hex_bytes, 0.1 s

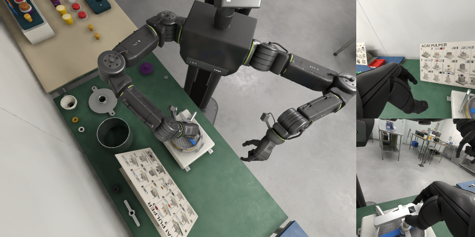R 112 837 289, 5 91 41, 99 1 -15, 13, tips 14 21 104, 14 56 105, 6 38 53, -8 36 47, -18 35 43. L 306 742 158, -44 89 12, 26 0 97, 26, tips 13 -13 105, 13 -66 105, 5 -37 62, -8 -34 55, -18 -33 50. Base. Camera 1844, 7 93 36, 100 -7 0

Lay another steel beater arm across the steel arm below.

7DE7FC8458188037CCFFF800800800800800800800800800800800800800800800800800800800800800AC4800800800800800800800800800800800800800800800800800800
